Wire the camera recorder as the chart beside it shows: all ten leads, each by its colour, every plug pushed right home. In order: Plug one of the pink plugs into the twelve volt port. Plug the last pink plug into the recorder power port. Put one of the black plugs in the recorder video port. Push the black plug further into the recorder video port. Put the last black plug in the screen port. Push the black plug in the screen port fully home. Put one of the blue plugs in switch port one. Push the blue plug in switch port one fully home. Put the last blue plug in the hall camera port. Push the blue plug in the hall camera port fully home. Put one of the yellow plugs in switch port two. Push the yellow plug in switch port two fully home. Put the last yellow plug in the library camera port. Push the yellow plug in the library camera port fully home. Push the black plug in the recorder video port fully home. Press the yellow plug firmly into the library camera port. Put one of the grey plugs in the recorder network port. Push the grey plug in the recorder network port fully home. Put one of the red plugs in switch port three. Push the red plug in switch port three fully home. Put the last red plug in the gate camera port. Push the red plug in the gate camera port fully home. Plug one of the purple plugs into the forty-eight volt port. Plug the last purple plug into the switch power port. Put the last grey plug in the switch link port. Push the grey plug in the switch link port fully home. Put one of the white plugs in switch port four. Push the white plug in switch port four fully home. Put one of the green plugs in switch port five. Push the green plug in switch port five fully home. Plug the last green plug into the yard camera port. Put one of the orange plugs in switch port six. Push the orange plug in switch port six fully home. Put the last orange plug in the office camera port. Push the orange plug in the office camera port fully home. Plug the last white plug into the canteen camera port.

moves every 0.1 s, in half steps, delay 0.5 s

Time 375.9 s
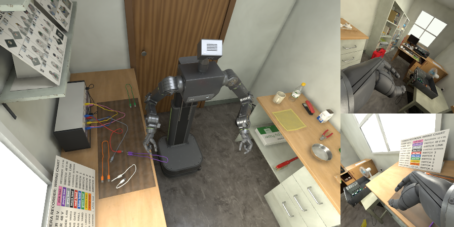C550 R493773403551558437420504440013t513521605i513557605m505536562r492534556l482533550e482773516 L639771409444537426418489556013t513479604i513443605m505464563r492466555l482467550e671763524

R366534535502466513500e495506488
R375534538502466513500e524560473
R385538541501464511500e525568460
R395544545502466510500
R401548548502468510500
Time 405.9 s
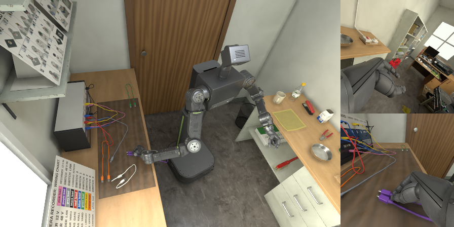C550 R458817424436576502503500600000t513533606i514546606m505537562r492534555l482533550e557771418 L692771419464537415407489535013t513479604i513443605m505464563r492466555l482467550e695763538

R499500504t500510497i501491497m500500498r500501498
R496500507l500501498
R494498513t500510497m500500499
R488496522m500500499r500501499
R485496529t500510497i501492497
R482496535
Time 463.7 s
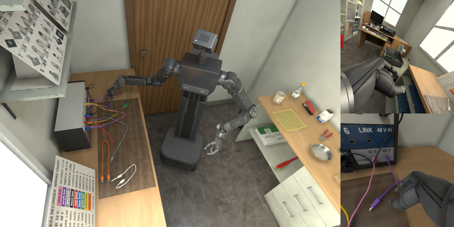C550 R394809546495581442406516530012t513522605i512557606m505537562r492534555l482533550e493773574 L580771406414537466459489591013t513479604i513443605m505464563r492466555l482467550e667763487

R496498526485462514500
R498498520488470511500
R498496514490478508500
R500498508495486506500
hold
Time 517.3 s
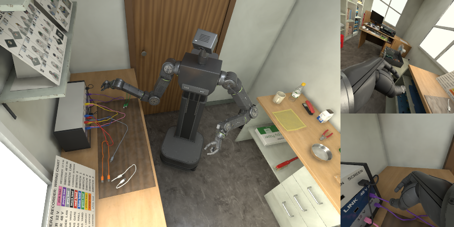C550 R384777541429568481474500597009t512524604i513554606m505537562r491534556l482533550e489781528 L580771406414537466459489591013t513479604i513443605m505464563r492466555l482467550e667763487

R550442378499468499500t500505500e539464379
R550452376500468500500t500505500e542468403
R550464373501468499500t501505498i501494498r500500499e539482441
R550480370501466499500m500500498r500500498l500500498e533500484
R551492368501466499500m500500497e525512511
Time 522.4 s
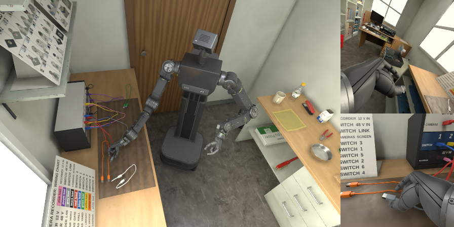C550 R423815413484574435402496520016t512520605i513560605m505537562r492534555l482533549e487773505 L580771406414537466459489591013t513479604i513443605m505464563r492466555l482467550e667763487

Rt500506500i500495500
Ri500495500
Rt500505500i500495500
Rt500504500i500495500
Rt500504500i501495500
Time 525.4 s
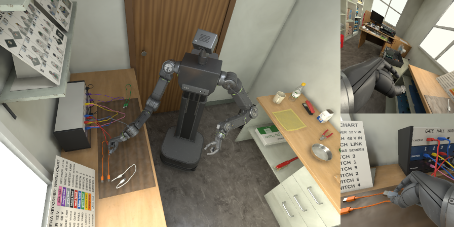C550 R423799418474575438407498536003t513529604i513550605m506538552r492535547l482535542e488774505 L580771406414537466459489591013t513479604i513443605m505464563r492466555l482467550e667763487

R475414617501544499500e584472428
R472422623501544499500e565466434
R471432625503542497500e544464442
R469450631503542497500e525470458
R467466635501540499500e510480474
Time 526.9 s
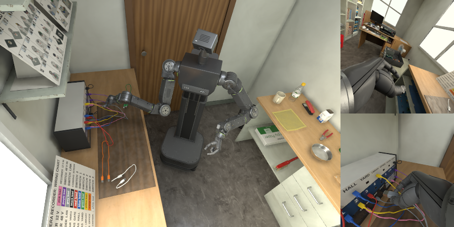C550 R407761486439576476464501593003t513529604i513550605m506538552r492535547l482535542e506768487 L580771406414537466459489591013t513479604i513443605m505464563r492466555l482467550e667763487

R442554606
R441560587
R439568558e462518552
R438574536e464516551
R437572519e463510544
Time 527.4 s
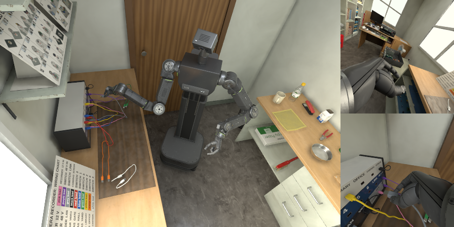C550 R397766514438576483474501597003t513529604i513550605m506538552r492535547l482535542e498769491 L580771406414537466459489591013t513479604i513443605m505464563r492466555l482467550e667763487

R439566507
R443552500
R449540494
R460526494
R471518493
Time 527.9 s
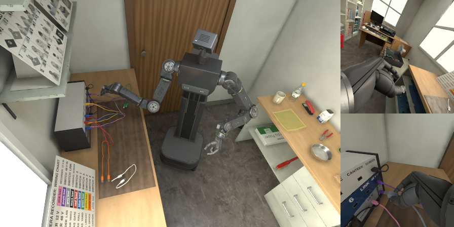C550 R383780528437576484475500597003t513529604i513550605m506538552r492535547l482535542e488772500 L580771406414537466459489591013t513479604i513443605m505464563r492466555l482467550e667763487

hold
hold
hold
R500498500
hold
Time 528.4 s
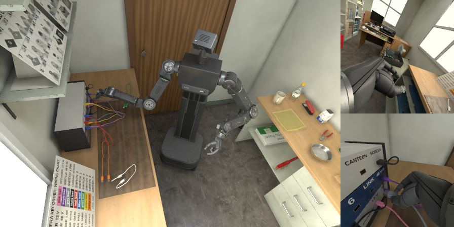C550 R373789527437576484475500597003t513529604i513550605m506538552r492535547l482535542e481770504 L580771406414537466459489591013t513479604i513443605m505464563r492466555l482467550e667763487

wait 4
R493498499
R484498497
R474498496501500501500
R470500494503500503500
R474500496
R481498497
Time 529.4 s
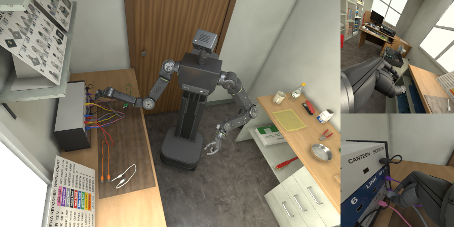C550 R372789527437576484475500597003t513529604i513550605m506538552r492535547l482535542e480770504 L580771406414537466459489591013t513479604i513443605m505464563r492466555l482467550e667763487

hold
hold
R500498500
hold
hold
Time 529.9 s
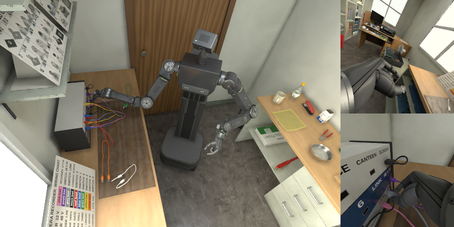C550 R367789526436576485475498597003t513529604i513550605m506538552r492535547l482535542e476768505 L580771406414537466459489591013t513479604i513443605m505464563r492466555l482467550e667763487

hold
hold
hold
hold
R503498503
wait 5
R500498500499498504500
R497498500496496507500
R494498500496496507500
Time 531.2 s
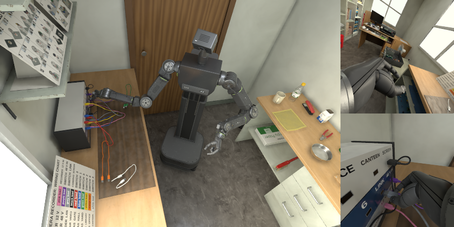C550 R366789525436576485475498597003t513529604i513550605m506538552r492535547l482535542e475767505 L580771406414537466459489591013t513479604i513443605m505464563r492466555l482467550e667763487

R493498499
R493498499
R493498499
R493498499
R494498497
Rt504516495r499501500
hold
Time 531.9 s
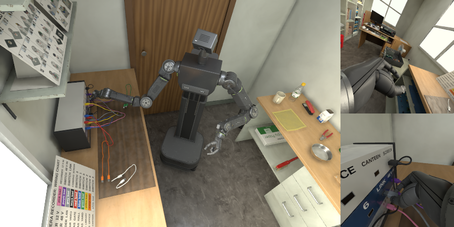C550 R365789525434573483474499596003t513529604i513550605m506538552r492535547l482535542e476768506 L580771406414537466459489591013t513479604i513443605m505464563r492466555l482467550e667763487

hold
hold
hold
R504500501
R510500504500500503500
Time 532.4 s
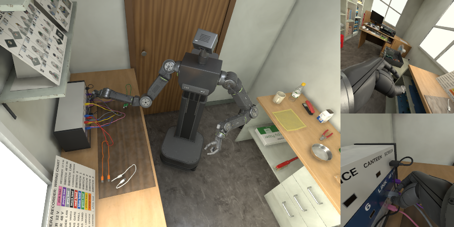C550 R364789525434573483474499596003t512529604i513550605m506538552r491536547l482535542e475767506 L580771406414537466459489591013t513479604i513443605m505464563r492466555l482467550e667763487

R510502504498502511500
R510502504494504519500
R507500504494504519500
R506500503
R500500500
R496500499
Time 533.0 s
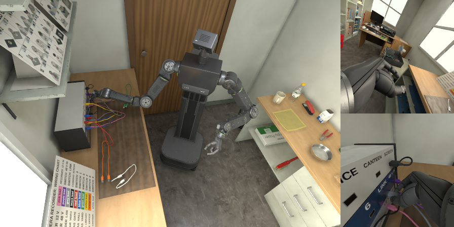C550 R365789525433573483474498596003t514529605i513550605m506538552r491536547l482535542e476768506 L580771406414537466459489591013t513479604i513443605m505464563r492466555l482467550e667763487

R493498499t500516494
R493498499
R493498499
R491500498
R490500496
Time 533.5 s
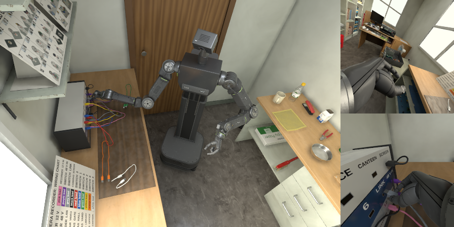C550 R366789525427566482476499597003t515529605i513550605m506538552r491536547l482535542e479770506 L580771406414537466459489591013t513479604i513443605m505464563r492466555l482467550e667763487

R488500495
hold
hold
hold
hold
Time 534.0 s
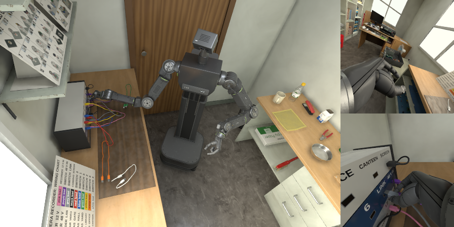C550 R365789525427566483476499597003t513529604i513550605m506538552r491536547l482535542e477769506 L580771406414537466459489591013t513479604i513443605m505464563r492466555l482467550e667763487

hold
R501500501
R510498504t505515494
R510498504501500496500
R507498504502498489500
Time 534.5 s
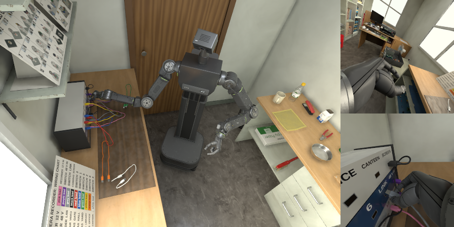C550 R364789524427566483476499597003t511529604i513550605m506538552r491536547l482535542e477769506 L580771406414537466459489591013t513479604i513443605m505464563r492466555l482467550e667763487

R504496504506496478500
R503494503508494470500
R500496500510494466500
R497496500508494470500
R497496500506496478500
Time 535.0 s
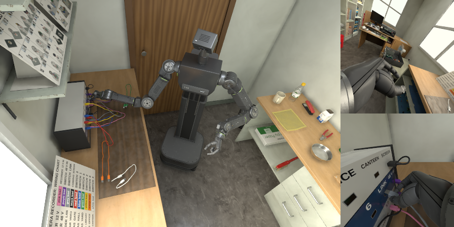C550 R365789524428567483476499597003t514529604i513550605m506538552r491536547l482535542e478769505 L580771406414537466459489591013t513479604i513443605m505464563r492466555l482467550e667763487

R496496502
Rt500515495
R501498501500500497500
R501498501
hold
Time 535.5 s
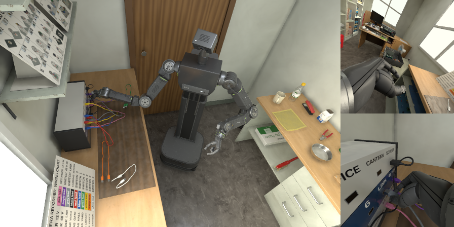C550 R365789524442580484472499596003t515529604i513550605m506538552r491536547l482535542e472765505 L580771406414537466459489591013t513479604i513443605m505464563r492466555l482467550e667763487

hold
hold
hold
R502498504500490500500
R502498507501480499500
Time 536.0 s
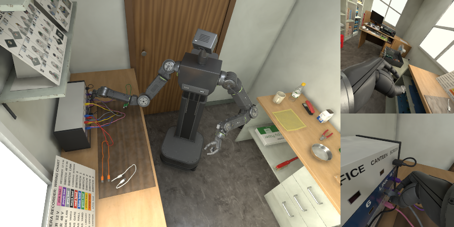C550 R365789524446583485471499596003t515529604i513550605m506538552r491536547l482535542e471764505 L580771406414537466459489591013t513479604i513443605m505464563r492466555l482467550e667763487

R499498507
R499498504500488500500t500516494
R496498502
hold
R496500499
R496498499
R494498500
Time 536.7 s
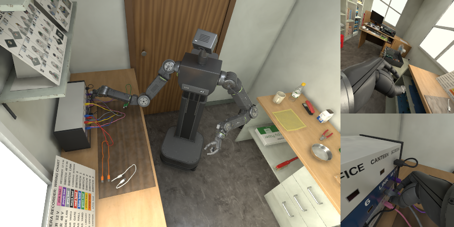C550 R365789525448583481464499593003t515529604i513550605m506538552r491536547l482535542e472765506 L580771406414537466459489591013t513479604i513443605m505464563r492466555l482467550e667763487

hold
hold
hold
hold
hold
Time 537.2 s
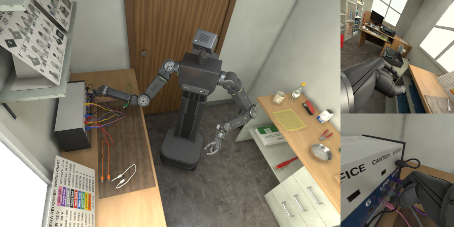C550 R364789525448583480463499593003t514529604i513550605m506538552r491536547l482535542e471765506 L580771406414537466459489591013t513479604i513443605m505464563r492466555l482467550e667763487

hold
R496500499t502524490i505475488m500500501l500500501
R494500497t504532483i507468481
R491500495
R490500493t504532483i507467480
R488502492l501500500
R487502491m500500499
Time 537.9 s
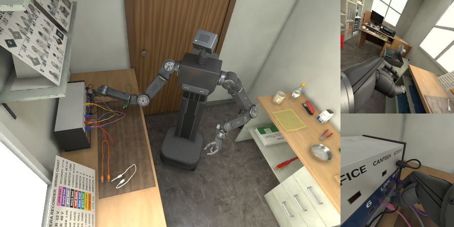C550 R364789525448583480463499593003t513529604i513550605m506538552r491536547l482535542e470764507 L580771406414537466459489591013t513479604i513443605m505464563r492466555l482467550e667763487

R490502493
hold
hold
hold
R499500499t506529485i507469482
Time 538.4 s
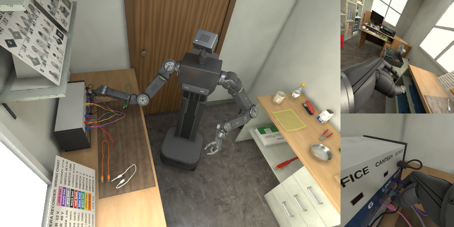C550 R362789524448583481463498593002t512530604i513550605m506538553r491536547l482535543e469763507 L580771406414537466459489591013t513479604i513443605m505464563r492466555l482467550e667763487

R501498501t504521492i504477490
R503498503t501507498i501492498
Rt499500500i500501500
Rt500499500
Rt500498499i500501499
Rt500498499i500501499
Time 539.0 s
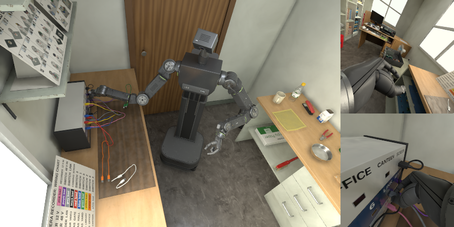C550 R362789524448583481463498593002t512530604i513550605m506538552r491536547l482535543e469763507 L580771406414537466459489591013t513479604i513443605m505464563r492466555l482467550e667763487

Rt500494500i500505500m500500501r500499501l500499501
Ri500505500m500497503r500500503l500500502
Rt501496501i500503500m500500505r500498505l500499503
Rm500500505r500499503
Rm500500505r501498503l501498504
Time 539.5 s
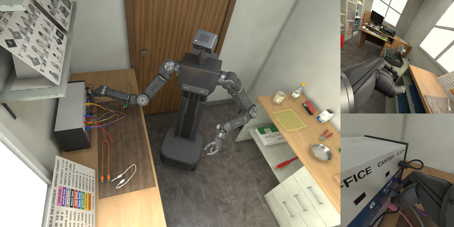C550 R362789524448583480463499593006t512527604i513553605m506538552r491536547l482535543e469764507 L580771406414537466459489591013t513479604i513443605m505464563r492466555l482467550e667763487

R510500504499500504500m500500502r501499503
R522502506498500509500m500500502
R530506508498500511500m500500502r500500502l500500502
R533508508496500513500
R525506509m500500502
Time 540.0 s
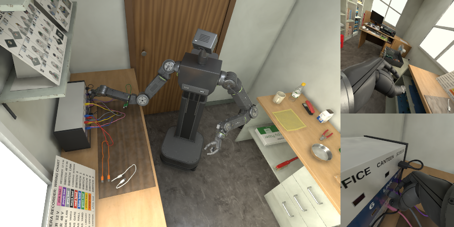C550 R362789524448583480463499593013t512522605i513558605m506537558r491534552l482534546e469764507 L580771406414537466459489591013t513479604i513443605m505464563r492466555l482467550e667763487

hold
hold
Rt500504500i500498500
Rt500506500i500496500
Ri500496500
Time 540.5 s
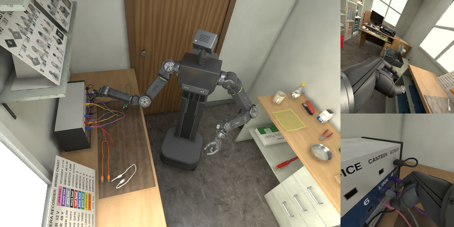C550 R366789525443579479463498593013t513522605i513558605m506536561r492534555l482533550e475768506 L580771406414537466459489591013t513479604i513443605m505464563r492466555l482467550e667763487

Rt500505500i500495500
Rt500505500i500495500
Rt500505500i500495500
Rt500505500i501495500
Rt500505500i501495500
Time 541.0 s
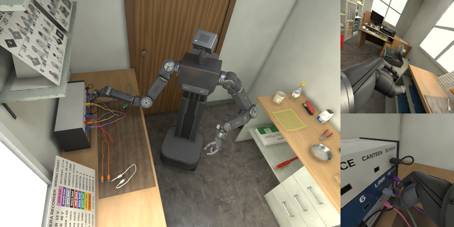C550 R367790525442578479463498593008t513526605i513555605m506537562r492534555l482533550e476769506 L580771406414537466459489591013t513479604i513443605m505464563r492466555l482467550e667763487

Rt500506500i501495500
Rt500507499i500495499
Rt501508499i501494499
Ri501493499
Rt500503499
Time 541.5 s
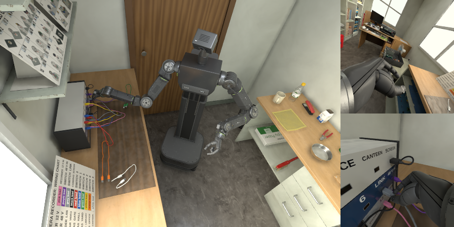C550 R367790525442579479463498593000t512531605i513549605m506537562r492534555l482533550e476769506 L580771406414537466459489591013t513479604i513443605m505464563r492466555l482467550e667763487

Rt501508498
Rt502515495i502488496m500500499r500500499l500500499
Rt502520493i503484494m500500497r500500497l501500498
R500500500t503520493i503483493
R496500499t503517494i502487495m500500497l501500498
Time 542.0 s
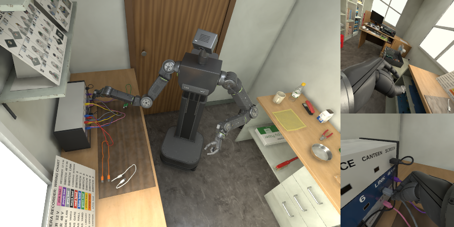C550 R367790525442578479463498593000t512535606i514547606m506537562r492534555l482533550e476769506 L580771406414537466459489591013t513479604i513443605m505464563r492466555l482467550e667763487

R493500496t503512496i502492497m500500497r500500498l500500498
R488498492t503513496i501491496r500500498l500500498
R482500487t503515495i499489495m500500497r500500498l500500498
R482502487t504517494i501487494r500500498l500500498
R481504488t506519494i503486494r500500498
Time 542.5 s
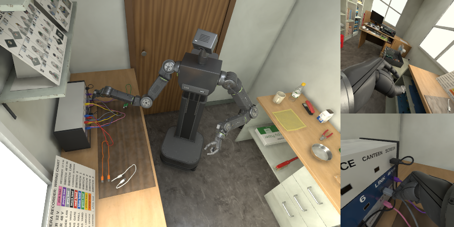C550 R367790525442578479463498593000t510538605i514542605m506538560r492534553l483533548e476769506 L580771406414537466459489591013t513479604i513443605m505464563r492466555l482467550e667763487

R481504491t507520493i503486494m500500497l500501498
Rr499501499
Rt507521493
Rm500500498r500501499l500501499
Rr500501499
